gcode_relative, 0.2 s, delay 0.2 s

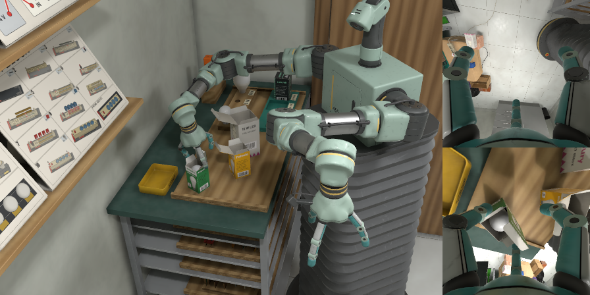R 496 -318 140, -25 -12 -96, -81 58 14, 91, tips 0 -53 147, 46 26 147, -47 27 147. L 424 439 356, 0 0 -100, 0 -100 0, 142, tips 0 82 147, 71 -41 147, -71 -41 147. Base. Camera 933 1184 1241, -27 -78 -57, -93 37 -6

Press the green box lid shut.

T1 G91 G1 X2.2 Y1.0 Z-0.4 A-1.3 B2.3 C0.0 S64.8
T1 M100 (thumb) 0.0 7.6 0.0
T1 M100 (index) -3.1 -1.4 0.0
T1 M100 (middle) 1.1 -1.1 0.0
